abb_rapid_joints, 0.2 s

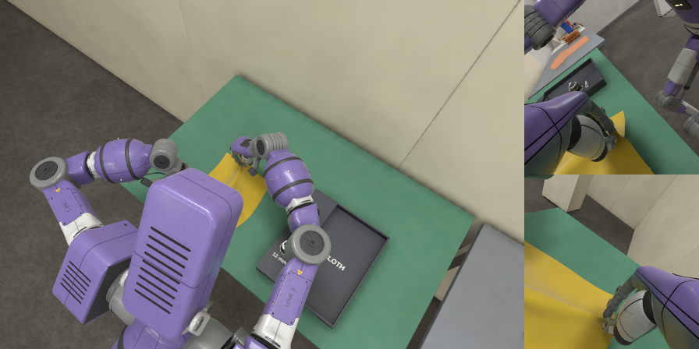R joints 119 -6 -83 54 100 -61 -34, 554 206 61, 0 0 -100, 3 100 0, 0, tips 17 43 122, 21 56 124, 4 44 124, -12 47 121. L joints 73 81 -39 130 112 -69 -50, 349 209 60, 0 0 -100, 3 100 0, 0, tips 17 -56 118, 21 -68 125, 4 -71 124, -13 -69 121. Torso joints 307. Base. Camera 164 -185 1041, 36 29 -89, 61 -79 -1
T_ROB_R: MoveAbsJ [118.5,-5.9,-83.0,53.7,100.5,-60.7,-33.8], vmax, fine, tool0;
T_ROB_R: g_MoveTo 0.0;
T_ROB_R: Set_thumb [17.3,42.8,121.8];
T_ROB_R: Set_index [21.3,56.5,124.5];
T_ROB_R: Set_middle [3.6,43.5,123.9];
T_ROB_R: Set_ring [-12.5,47.0,121.2];
T_ROB_L: MoveAbsJ [73.4,81.1,-39.5,130.3,112.2,-69.4,-49.9], vmax, fine, tool0;
T_ROB_L: g_MoveTo 0.0;
T_ROB_L: Set_thumb [16.6,-56.4,118.3];
T_ROB_L: Set_index [21.3,-68.2,125.0];
T_ROB_L: Set_middle [4.2,-71.0,124.4];
T_ROB_L: Set_ring [-12.6,-68.7,121.2];
Set_torso [307.1];
Set_base [0.0,0.0,0.0];

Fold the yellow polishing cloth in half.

T_ROB_R: MoveAbsJ [119.5,-5.9,-83.9,53.6,101.8,-60.5,-33.7], vmax, fine, tool0;
T_ROB_R: Set_thumb [17.3,55.7,116.0];
T_ROB_R: Set_index [20.5,46.3,120.4];
T_ROB_R: Set_middle [4.4,40.3,122.0];
T_ROB_R: Set_ring [-12.5,46.9,121.1];
T_ROB_L: MoveAbsJ [74.0,80.9,-39.1,130.2,112.8,-70.1,-49.6], vmax, fine, tool0;
T_ROB_L: Set_thumb [17.6,-61.9,115.9];
T_ROB_L: Set_index [21.0,-60.9,123.4];
T_ROB_L: Set_middle [4.2,-68.2,123.4];
T_ROB_L: Set_ring [-12.6,-67.7,121.3];
Set_base [0.0,-0.2,0.0];
